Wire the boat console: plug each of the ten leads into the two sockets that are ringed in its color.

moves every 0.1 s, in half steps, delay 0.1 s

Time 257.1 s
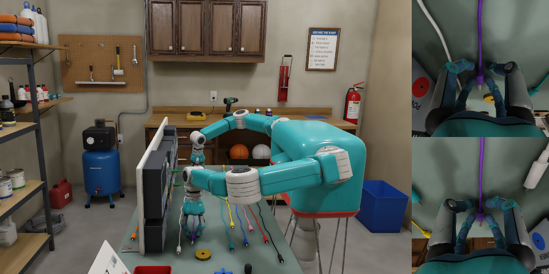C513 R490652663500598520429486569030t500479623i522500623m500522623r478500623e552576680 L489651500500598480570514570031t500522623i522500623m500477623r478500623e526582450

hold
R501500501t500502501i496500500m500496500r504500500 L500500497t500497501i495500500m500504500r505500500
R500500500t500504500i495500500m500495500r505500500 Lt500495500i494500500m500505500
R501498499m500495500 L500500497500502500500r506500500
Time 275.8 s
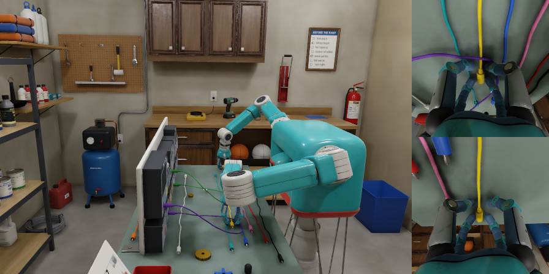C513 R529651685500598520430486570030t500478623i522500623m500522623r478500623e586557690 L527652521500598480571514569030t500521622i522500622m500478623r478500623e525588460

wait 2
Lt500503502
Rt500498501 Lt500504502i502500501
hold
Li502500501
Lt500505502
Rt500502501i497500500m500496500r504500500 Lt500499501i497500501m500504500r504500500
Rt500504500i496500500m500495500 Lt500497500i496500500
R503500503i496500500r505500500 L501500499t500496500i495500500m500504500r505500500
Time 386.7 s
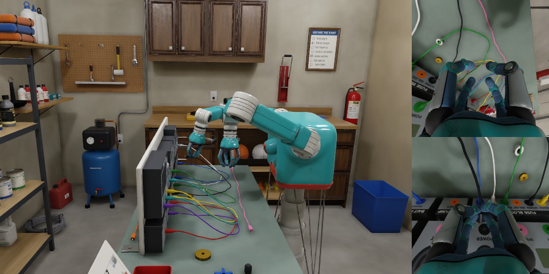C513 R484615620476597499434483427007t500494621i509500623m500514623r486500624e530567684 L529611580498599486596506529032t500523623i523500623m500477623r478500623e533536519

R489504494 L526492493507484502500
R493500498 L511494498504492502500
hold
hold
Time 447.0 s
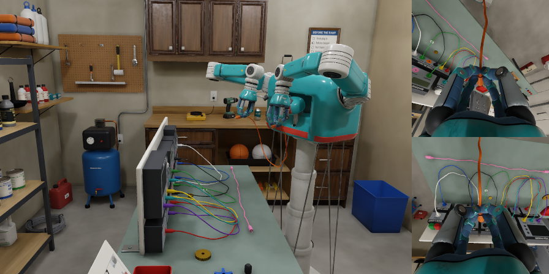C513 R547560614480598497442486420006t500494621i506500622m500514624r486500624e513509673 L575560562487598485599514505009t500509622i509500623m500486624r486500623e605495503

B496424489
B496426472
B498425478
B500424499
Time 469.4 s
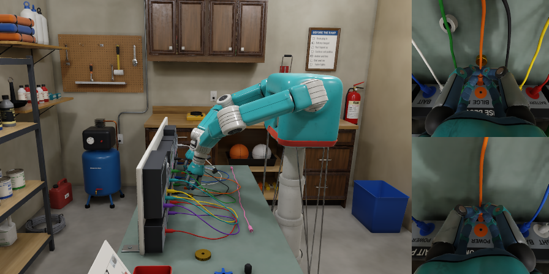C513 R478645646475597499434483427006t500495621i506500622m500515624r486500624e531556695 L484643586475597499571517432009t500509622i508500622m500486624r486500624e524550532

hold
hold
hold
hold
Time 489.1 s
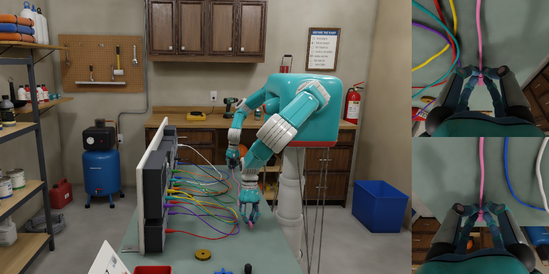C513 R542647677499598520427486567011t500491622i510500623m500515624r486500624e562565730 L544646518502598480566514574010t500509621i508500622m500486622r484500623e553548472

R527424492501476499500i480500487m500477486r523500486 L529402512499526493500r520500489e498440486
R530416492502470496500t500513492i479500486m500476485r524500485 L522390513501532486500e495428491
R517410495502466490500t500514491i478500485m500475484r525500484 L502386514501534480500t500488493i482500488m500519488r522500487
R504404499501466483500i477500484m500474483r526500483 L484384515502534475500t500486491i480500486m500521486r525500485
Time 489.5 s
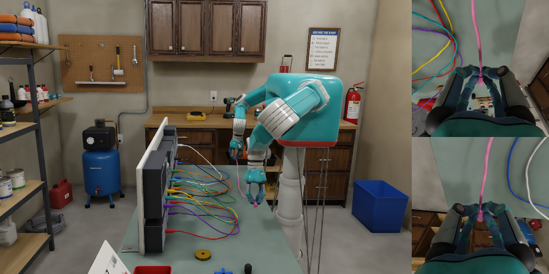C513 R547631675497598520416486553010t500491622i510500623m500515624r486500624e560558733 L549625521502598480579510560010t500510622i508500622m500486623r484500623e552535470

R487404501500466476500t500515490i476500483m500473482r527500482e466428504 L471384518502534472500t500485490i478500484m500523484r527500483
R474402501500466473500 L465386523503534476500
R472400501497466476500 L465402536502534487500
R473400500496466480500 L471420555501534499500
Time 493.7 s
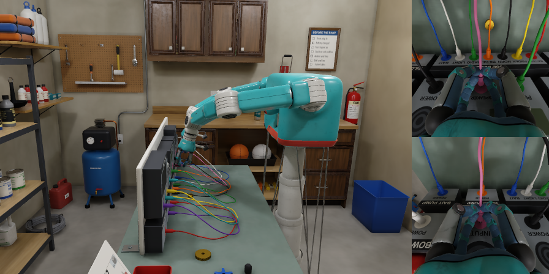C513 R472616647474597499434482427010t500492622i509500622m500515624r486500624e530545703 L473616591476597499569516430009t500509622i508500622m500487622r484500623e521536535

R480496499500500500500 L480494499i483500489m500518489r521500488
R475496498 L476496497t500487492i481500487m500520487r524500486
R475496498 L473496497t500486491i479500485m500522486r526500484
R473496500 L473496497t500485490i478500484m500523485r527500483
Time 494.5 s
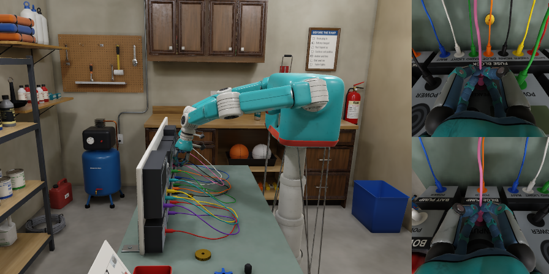C513 R469616647476597499434483427009t500492622i509500622m500514623r486500624e528546698 L470616591477597499569515430009t500509622i508500622m500487622r484500623e521537538

hold
R489496499 L487496498
R497496500 L497496500
R503496500 L501496499
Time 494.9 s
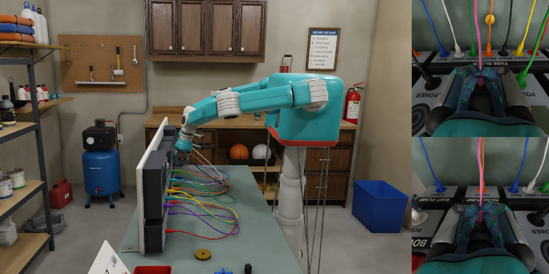C513 R469616647475597499434483427009t500492622i509500622m500514623r486500624e528546699 L470616591477597499569516430009t500509622i508500622m500487622r484500623e521537537

R506498500 L506496500
hold
hold
R504496499 Lt500488493i482500488m500520488r524500486
Lt500490495i485500491m500517491r520500489
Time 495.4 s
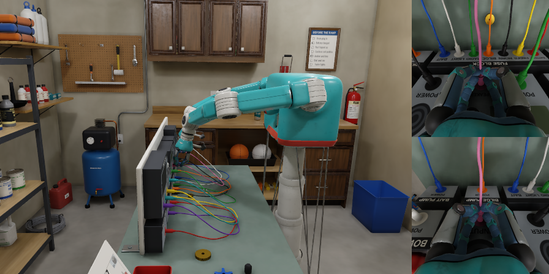C513 R469616647474597499434482427009t500492622i509500622m500515624r486500624e529546700 L470616591476597499569516430009t500509621i508500622m500487622r484500623e521537536

hold
R507496499
Lm500517490
Lt500488493i482500488m500519488r523500487
Lt500486491i480500486m500522486r525500485
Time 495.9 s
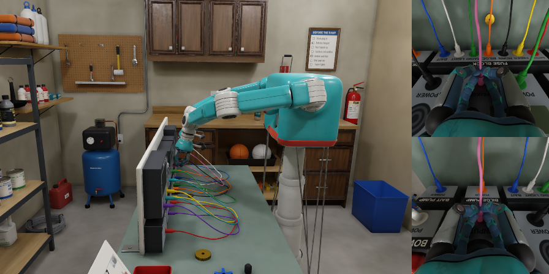C513 R469616647474597499434482427009t500492621i509500622m500514623r486500624e529545701 L470616591476597499569516430009t500509622i508500622m500487623r484500624e521536536

Lt500485490i478500484m500524484r527500483
Rt500512492i479500486m500476485r525500484 Lt500487491i481500486m500521486r525500484
R504496499t500502497i492500494m500488492r513500492 L503496500t500497496i493500494m500510493r513500492
Rt500490501i508500500m500502498r498500498 Lt500509501i509500500m500496499r499500498
Rt500486502i513500501m500508500r492500499 Lt500513502i514500502m500491501r493500500
Rt500485502i514500501m500509500r491500499 Lt500514502i515500502m500490501r493500500
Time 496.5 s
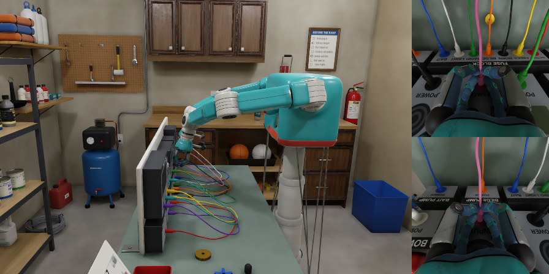C513 R469616647474597499434482427014t500488621i511500622m500515622r484500623e529545701 L470616591476597499569516430014t500513621i511500621m500485622r484500623e521537536

R504496499t500491501m500508501r492500500 Lt500508501r493500500
R503494500t500497500i504500500m500503500r496500500 L501494499i504500500m500497500r497500500
R503492500t500501500i501500500r499500500 L501492499t500499500i501500500r499500500
R506486500 L506486500t500499500i499500500
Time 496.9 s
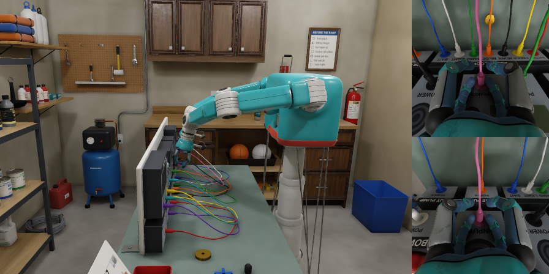C513 R470615647475597499434482427033t500476623i523500623m500523623r477500623e529545701 L470615591476597499569516430033t500523623i523500623m500477623r477500623e521536536

R514478501r501500500e501482513 L513478499
R530472500 L528472499r501500500
R549472502 L548472500e497470473
R569474508 L570474497e498466467
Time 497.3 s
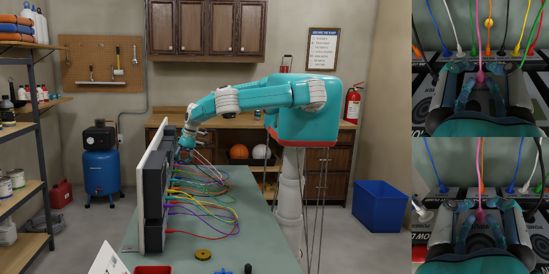C513 R474611647475597499434482427031t500478623i523500623m500523623r477500623e529542703 L474611591476597499569517430032t500522623i522500623m500477623r477500623e520534533

R585480518 L588480491500498500500e499470463
R591488534 L596488476
R589494552 L596492458500498500500
R580498563 L590498447500498500500
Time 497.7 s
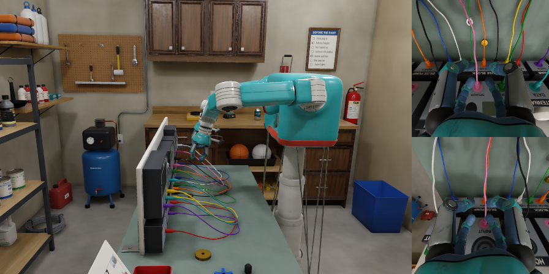C513 R493608653475597499434482427031t500478623i523500623m500523623r478500623e535539715 L493608588475597499570517431032t500522623i522500623m500477623r478500623e520527525

R566500565 L575500446501498501500
R549502555 L560500453
R533500537 L539500468
R517498519 L519500483
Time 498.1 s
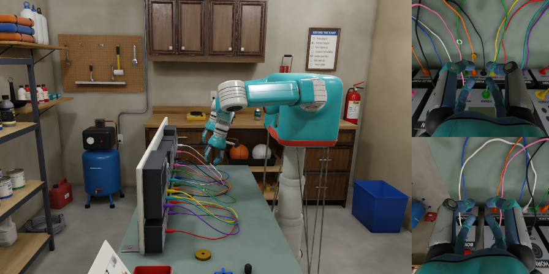C513 R506608666475597499434482427031t500478623i523500623m500523623r478500623e546537729 L508608577474597500571518432032t500522623i522500623m500477623r478500623e522525512

L507500493
R501498501
hold
hold
hold
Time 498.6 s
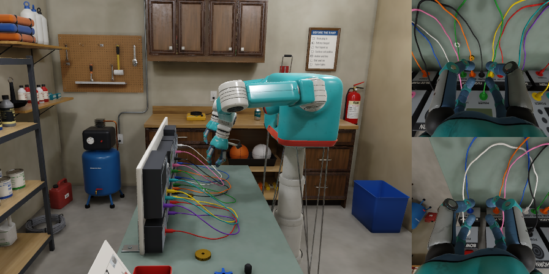C513 R507608667475597499434482427031t500478623i523500623m500523623r478500623e549536731 L510608576475597499571518432032t500522623i522500623m500477623r478500623e523526510

hold
R499498501
hold
R500498500
hold
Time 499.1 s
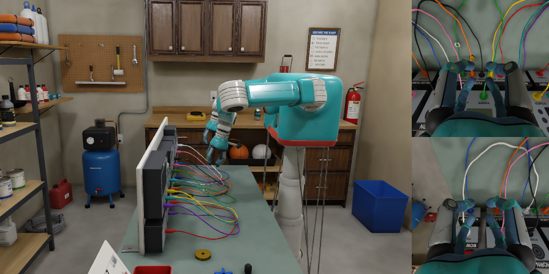C513 R507608668475597499434482427031t500478623i523500623m500523623r478500623e549536731 L510608576475597499571518431032t500522623i522500623m500477623r478500623e523526510

hold
hold
hold
hold
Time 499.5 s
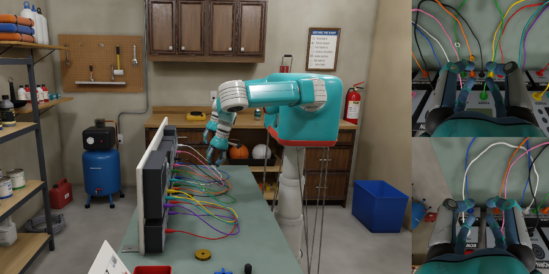C513 R506608667475597499434482427031t500478623i523500623m500523623r478500623e549536731 L510608576475597499571518431032t500522623i522500623m500477623r478500623e523526511

hold
hold
hold
hold
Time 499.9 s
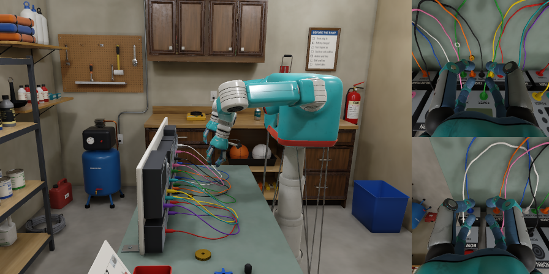C513 R506608667475597499434482427031t500478623i523500623m500523623r478500623e549536731 L510608576475597499571518431032t500522623i522500623m500477623r478500623e523526511

done
